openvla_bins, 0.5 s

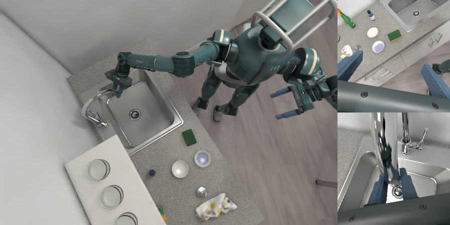R -279 -99 980, -37 74 56, -85 -52 12, 23. L 466 -30 796, -72 33 61, 14 -78 60, 110. Camera 2082, 1 -25 -97

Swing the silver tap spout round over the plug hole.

141 144 123 128 127 131 0 128 128 128 128 128 128 255
